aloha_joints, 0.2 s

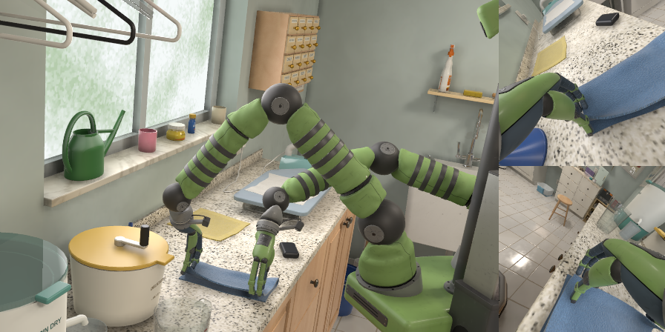R joints -46 87 40 64 -18 43 -66, 227 476 30, -3 3 -100, -74 67 5, 36, tips 15 15 147, 23 67 143, 6 67 144. L joints 35 27 -29 104 44 50 -135, 388 636 30, -8 8 -99, -74 67 12, 35, tips 15 -17 147, 23 -67 144, 6 -66 144. Torso joints 510. Camera -1034 1167 792, 86 -42 -28, -41 -91 11
[0.618, 0.476, -0.504, 1.807, 0.773, 0.880, -2.362, 0.29, 0.015, -0.017, 0.147, 0.023, -0.067, 0.144, 0.006, -0.066, 0.144, -0.795, 1.526, 0.690, 1.119, -0.315, 0.754, -1.150, 0.31, 0.015, 0.015, 0.147, 0.023, 0.067, 0.143, 0.006, 0.067, 0.144, 0.510]

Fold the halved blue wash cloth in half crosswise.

[0.644, 0.475, -0.510, 1.798, 0.766, 0.901, -2.379, 0.29, 0.015, -0.016, 0.146, 0.023, -0.067, 0.144, 0.006, -0.066, 0.144, -0.825, 1.539, 0.691, 1.093, -0.312, 0.753, -1.137, 0.31, 0.015, 0.015, 0.147, 0.023, 0.067, 0.143, 0.006, 0.066, 0.144, 0.510]
